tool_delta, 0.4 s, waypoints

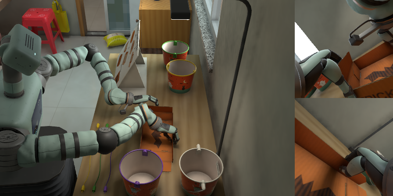R 112 1015 949, 22 98 -5, 95 -22 -24, 0, tips 10 35 102, 18 41 105, 1 45 105. L 26 961 1109, 61 79 -2, -78 59 -21, 70, tips 2 24 95, 14 -59 104, 3 -57 105. Base. Camera 1041, 0 63 78, 100 0 0

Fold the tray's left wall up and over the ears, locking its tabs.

R499498509500500500500t507527486i497478488m503490495 L513504513478511523498t509498502i500500499m500500500 B500500500
